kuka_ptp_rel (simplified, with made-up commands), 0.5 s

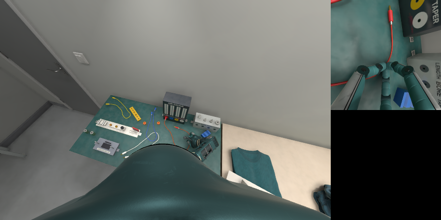R joints 56 17 56 29 -96 -15, 403 -237 817, 63 4 -77, 45 -84 32, 0, tips 0 -8 152, 7 4 153, -7 4 152. Torso joints 813. Base. Camera 100 -5 1695, 55 -4 -83, -7 -100 0

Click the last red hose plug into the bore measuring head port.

PTP_REL {A1 0.09, A2 0.11, A3 -0.55, A4 -0.06, A5 0.33, A6 -0.28}
GRIP(16.9)
SET_thumb({thumb_x 0.0, thumb_y -10.0, thumb_z 2.4})
SET_index({index_x 8.4, index_y 5.2, index_z 2.5})
SET_middle({middle_x -8.3, middle_y 5.2, middle_z 2.4})
